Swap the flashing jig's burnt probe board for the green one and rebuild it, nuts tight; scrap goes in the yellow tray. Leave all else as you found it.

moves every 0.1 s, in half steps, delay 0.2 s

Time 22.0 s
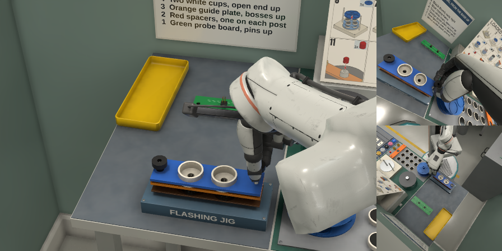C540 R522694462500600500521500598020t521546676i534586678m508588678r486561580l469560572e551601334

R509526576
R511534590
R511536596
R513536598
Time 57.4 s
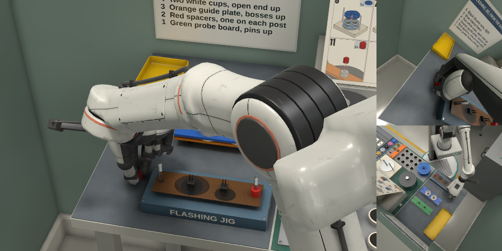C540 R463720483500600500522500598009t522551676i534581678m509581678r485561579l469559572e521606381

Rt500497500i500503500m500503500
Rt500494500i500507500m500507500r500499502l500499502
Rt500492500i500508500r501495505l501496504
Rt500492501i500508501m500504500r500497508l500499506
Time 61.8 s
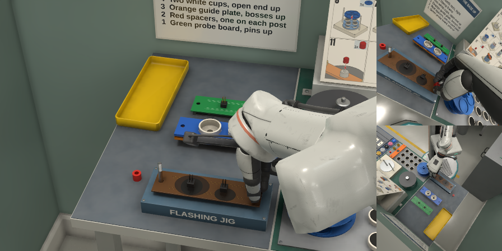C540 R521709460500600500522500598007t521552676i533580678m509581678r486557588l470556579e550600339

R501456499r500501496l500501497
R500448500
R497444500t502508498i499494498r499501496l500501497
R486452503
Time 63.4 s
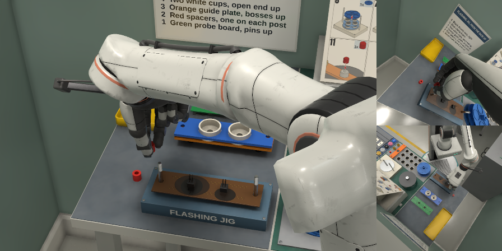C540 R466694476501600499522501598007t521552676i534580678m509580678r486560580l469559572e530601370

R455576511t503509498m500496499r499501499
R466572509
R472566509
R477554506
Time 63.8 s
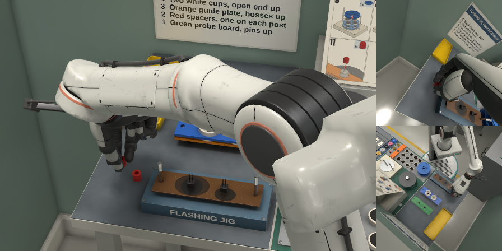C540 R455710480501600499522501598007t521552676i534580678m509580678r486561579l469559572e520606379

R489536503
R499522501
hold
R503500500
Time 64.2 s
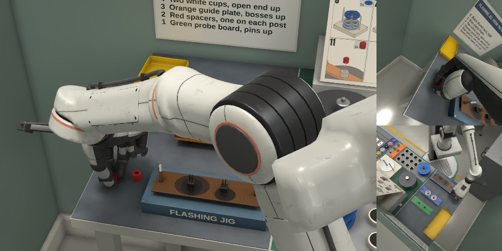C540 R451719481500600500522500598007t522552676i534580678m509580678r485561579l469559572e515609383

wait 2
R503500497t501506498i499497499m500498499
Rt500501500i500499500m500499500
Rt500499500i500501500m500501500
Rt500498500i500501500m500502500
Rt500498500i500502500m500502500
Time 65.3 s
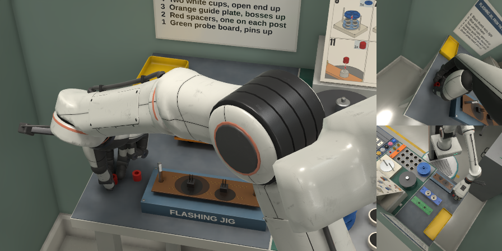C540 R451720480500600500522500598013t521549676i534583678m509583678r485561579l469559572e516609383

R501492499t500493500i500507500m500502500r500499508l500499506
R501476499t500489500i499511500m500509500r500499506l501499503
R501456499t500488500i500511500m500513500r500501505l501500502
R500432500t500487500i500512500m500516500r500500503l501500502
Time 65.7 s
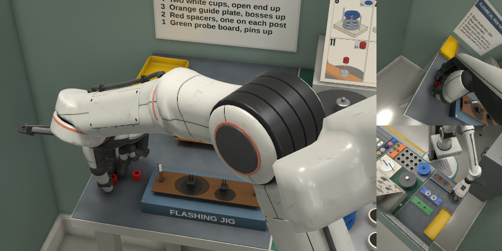C540 R451719480500600500522500598032t521539676i534593678m509590678r486557588l469556580e516608382

R504424499t500489500i500511500m500514500r500500503l500500502
R516426496i500508500l500500503
R533436490500500500500
R558444482501500499500r500500501
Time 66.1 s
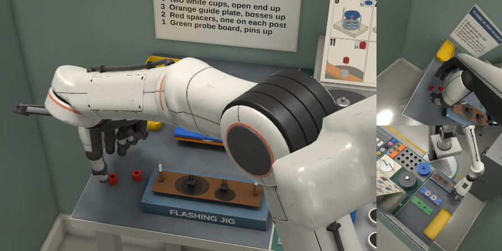C540 R452705480500600500522500598064t521524676i533609678m509609678r486557593l469556582e521605378

R582454474
R599472469
R605488466500500500500
R606496465
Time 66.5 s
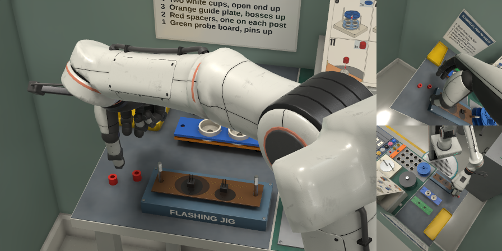C540 R466693476500600501522499598068t521522676i533611678m509611678r486557594l469556584e533600367

R603500467
R590506472
R574518477
R554538483
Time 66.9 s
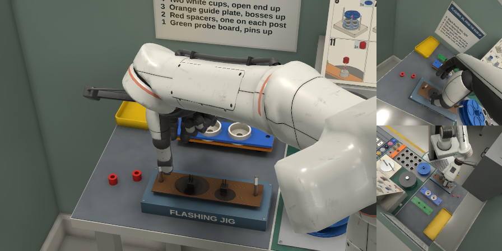C540 R491693468499600502521499598069t521521676i533611678m509611678r486557594l469556584e546598353

R534554489
R516558496
R506554497
R501544499
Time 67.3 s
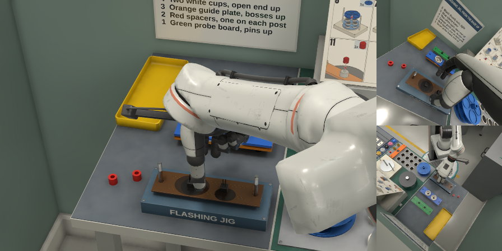C540 R499702466500600501521499598069t521521676i533611678m509611678r486557594l469556584e547598351

R500532500
R500522500
R501514499
R501506499
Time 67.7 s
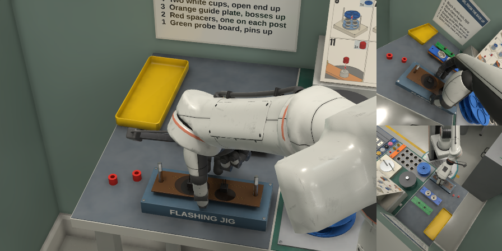C540 R499711466500600501522499598069t521521676i533611678m509611678r486557594l469556584e545598354

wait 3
R500500500t500503500i500498500m500497500
Rt500505500i500495500m500495500
hold
Ri500495500m500495500
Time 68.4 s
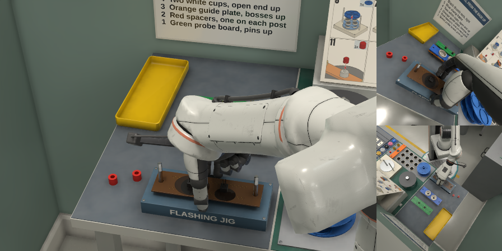C540 R499712466500600501522499598067t521522676i533610678m509609678r486557594l469556584e544598354

Rt500505500i500495500m500495500
Rm500499500
Rt501503500i500499500m500499500
Rt501510499i500497499m500496499r500500497l501500498
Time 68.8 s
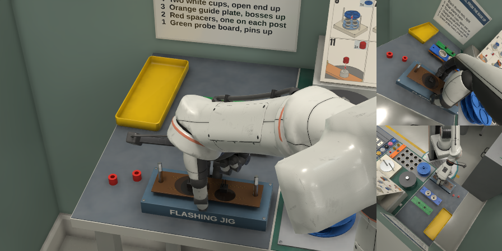C540 R499712466500600501522499598061t521523677i534604678m509605678r486557594l469556584e544598354

Rt501517498i499493499m500492498r500500496l501501496
Rt502519497r500500496
R501500499t501516498i499490499m500490498r500500496l501501496
Rr500500496l501501497
R501494499r500500496l501501497
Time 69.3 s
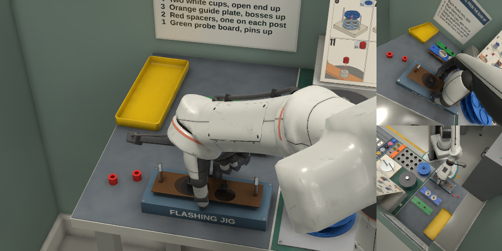C540 R499712466500600501522499598054t521529676i533603678m509603678r486557590l470557580e544598354

R503486500t501516497r500501496l500501497
R501472499
R501462499r499501496l500501497
R500460500
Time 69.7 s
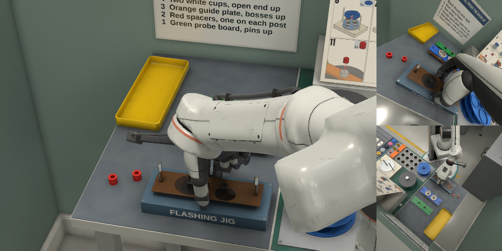C540 R499710466500600501522499598053t521529677i533603678m509603678r486558585l470558576e545598353

R500460500r499501497l500501497
R501460499
R500460500r500502498l500500499
R500458500
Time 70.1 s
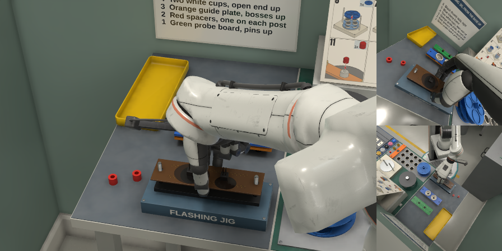C540 R499702466500600501522499598053t521529676i534603678m509603678r486558581l469559573e547598349

R500456500
R497462511500494500500
R492470525499486499500
R483484548499474499500
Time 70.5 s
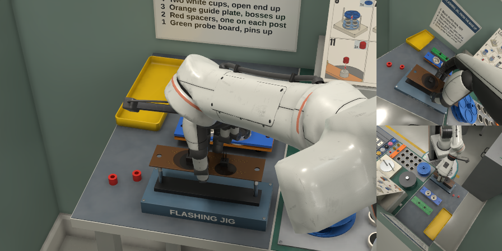C540 R499692466500600501520499598053t521528676i533602678m509603678r486560580l469559572e549599347

R475496568500462497500
R469502582501454496500
R468502589503450497500
R469502585501454499500
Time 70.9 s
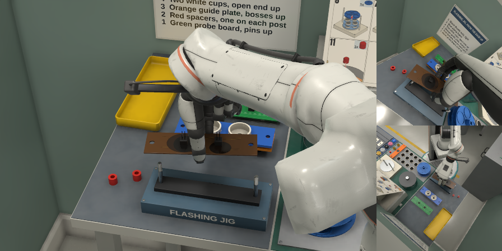C540 R494690478503600500498500600053t521528676i533602678m509603678r486560580l469559572e543598358

R470500583503454500500
R470502581506454500500
R472504582506456500500
R469508585507454499500
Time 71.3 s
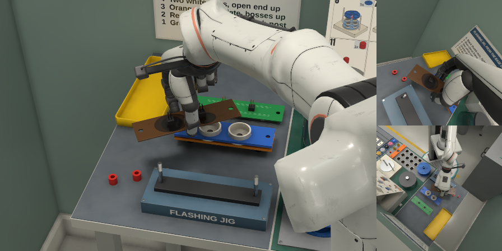C540 R487691496505600501462501593053t521528676i533602678m509603678r486560580l469559572e537602375

R466512591508454500500
R465518592511454500500
R466524591514456503500
R468528586516458504500
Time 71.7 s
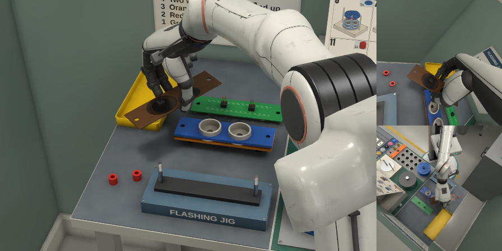C540 R480693516507600507432499574053t521528676i533602678m509602678r486560580l469559572e532611396

R468530589517458506500
R469532585516460507500
R475528576516466507500
R477524565513470507500
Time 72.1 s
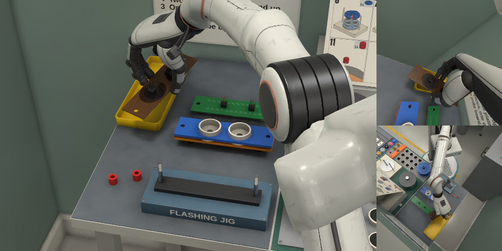C540 R472700536501598518412492547053t521528676i533602678m509602678r486560580l469559572e530627417

R482518550510476507500
R487514535507484504500
R494504517504492504500
hold
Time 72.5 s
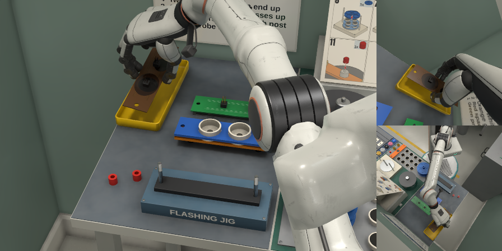C540 R467705550493597525405487527053t521528676i533602678m509602678r486560580l469559572e529645430

hold
hold
hold
hold
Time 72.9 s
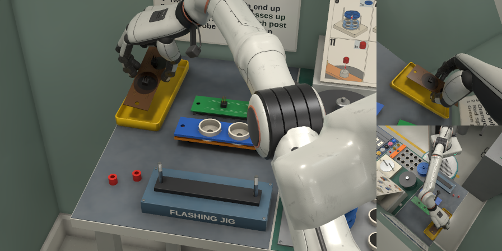C540 R467705551492596526404485525053t521528676i533602678m509602678r486560580l469559572e529646430

hold
R499510496
R499524493
R499532490
R499530490
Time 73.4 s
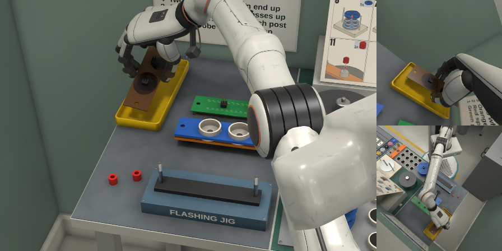C540 R467707551491596526404485525053t521528676i533602678m509602678r486560580l469559572e529645430

R501524493
R501518496
R500508497
R500502497
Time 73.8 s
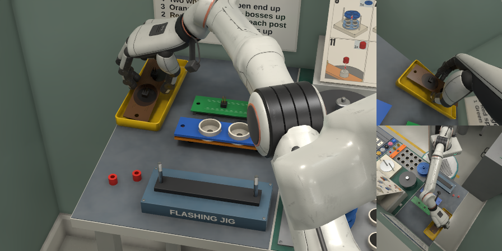C540 R466714550491596526404485525053t521528676i533602678m509602678r486560580l469559572e529644429

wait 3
Rt501512498i500493499m499493498r500501499
Rt500504499i500498499m500498499r500501500
Rt500499500i500501500m500501500r500499500
Rt500499500i500502500m500502500r500499500
Rt500499500i500502500m500502500
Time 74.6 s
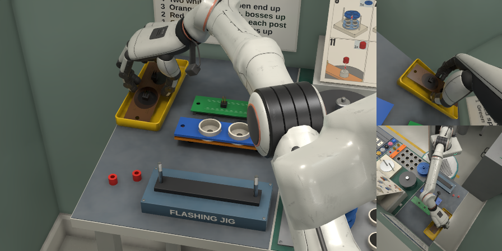C540 R466715550491596526404485525055t521527676i534603678m509603678r486560580l469559572e529645429

Rt500498500i500502500m500502500
Rt500497500i500505500m500505500r500499502l501498503
Rt500498500i500504500m500504500r500499505l500499505
Rr500498511l501496506
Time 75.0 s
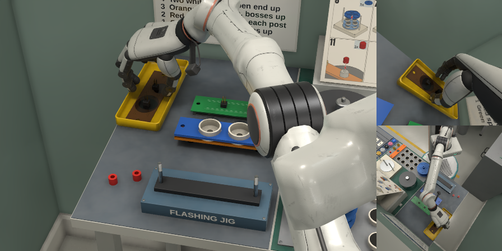C540 R466715550491596526404485525062t521524676i534607678m509608678r486559581l469558574e529644429

R500490497l501498507
R500476497l501499505
R507464496499508499500r500500503l500501504
R520462491496518499500l500500502
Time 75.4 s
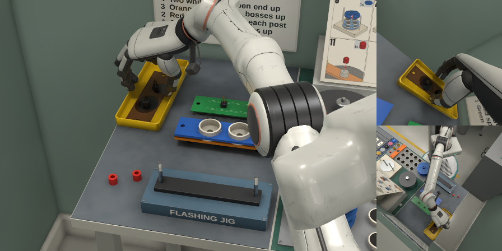C540 R466713550491596526404485525064t521524676i534609678m509609678r486557591l470555581e529644429

R535460487493530499500r500500502l500500502
R552460484487544499500
R561462482484552499500l501500501
R565472480486556500500
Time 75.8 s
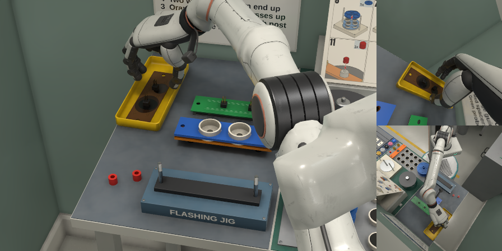C540 R474705547497598521412488547064t521524676i534609678m509609678r486557593l469556584e530634423

R568484480489558500500t500499500i500501500m500501500
R568496480490560501500
R568502480493560501500i500501500
R565506480496556501500
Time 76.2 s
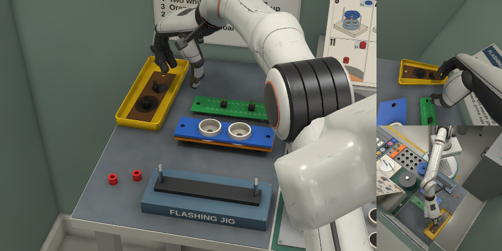C540 R489701543502599511442493581065t521523676i534609678m509610678r486557594l470556584e533622413

R562508480496554501500
R562508480496552501500
R564508482496552501500
R564508482497554503500
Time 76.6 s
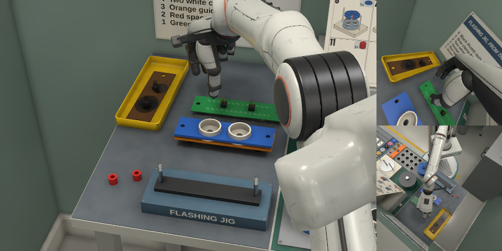C540 R503703539502600506480495598066t521523676i534610678m509610678r486557594l470556585e535616405

R561508482497552503500
R547506484497540500500
R533504490499526499500
R517502494499514499500
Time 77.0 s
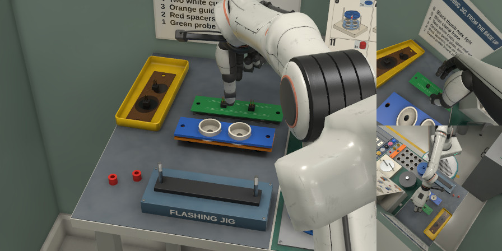C540 R516705535499600504517497598066t521523676i534610678m509610678r486557594l470556585e536613402

hold
hold
hold
hold
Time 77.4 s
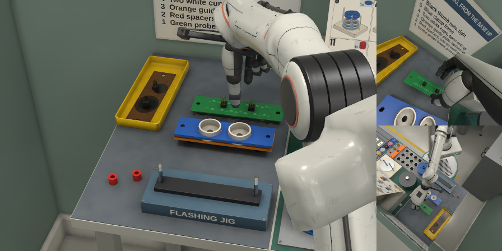C540 R518706535500600503523497597066t521523676i534610678m509610678r486557594l470556585e536613402

hold
hold
R499514499500498500500
R497530503
R499542501500498500500
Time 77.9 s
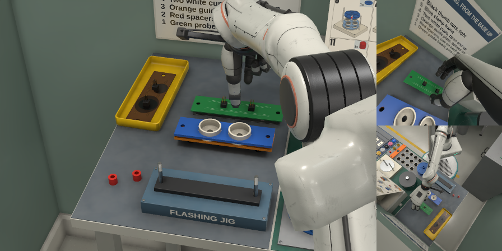C540 R518707535500600503523497597066t521523676i534610678m509610678r486557594l470556584e535614402

R499542499
R500536497
R500528497
R501518499
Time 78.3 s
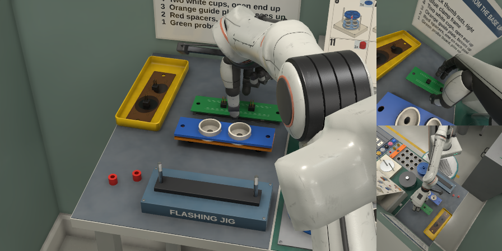C540 R517716535500600502522498598066t521523676i534610678m509610678r486557594l470556585e535616406

R501514499
hold
hold
R500500497
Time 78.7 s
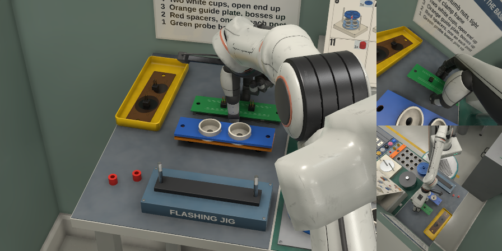C540 R517719536500600503522497598066t521523676i534610678m509610678r486557594l470556585e535617406

hold
R500498497
R500496497
R501494499t500505500i500495500m500494499
R501494499501498499500
Ri500495500m500495500
Rt500504500i500495500m500496500
Rt500499500i500495500m500501500
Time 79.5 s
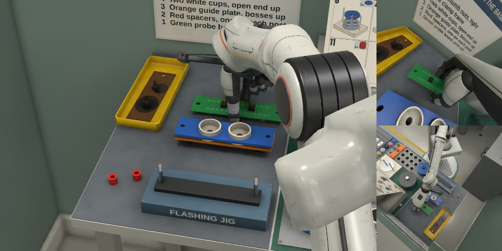C540 R517719536501600503521497598057t521527676i534605678m509605678r486557594l470556585e535617406

Rt500503500i500499500m500499500
Rt501510499i499497499m500496499r500501497l500500497
Rt502517497i499495498m500493498r500500496l501500496
Ri499493499m500493498r500500496
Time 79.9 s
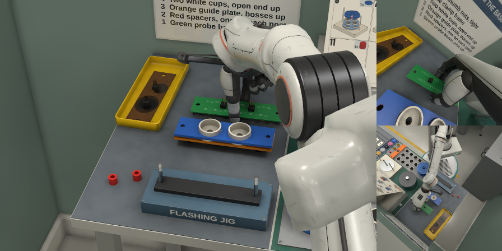C540 R517719536501600503521497598056t521527677i534603678m509604678r486557593l470556584e535617406

Rt501516497i499491499m500491498r499500496l501501496
Rr499500496
Rr500501496l500501497
R500494497r500501496l500501497
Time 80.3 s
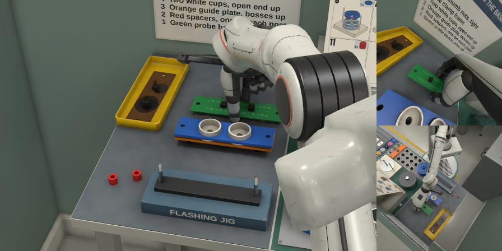C540 R517719536501600503521497598053t522529676i534603678m509603678r486557588l470556579e535617406

R500484497
R499468496r500501496l500501497
R494450483
R493438467r500501497l500501497
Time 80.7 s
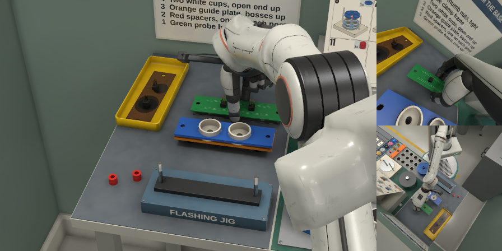C540 R517717535501600503521497598053t522529676i534603678m509603678r486558584l470558576e535616405

R489436449r499502498l500501498
R483440435
R477458418499500501500
R476476408
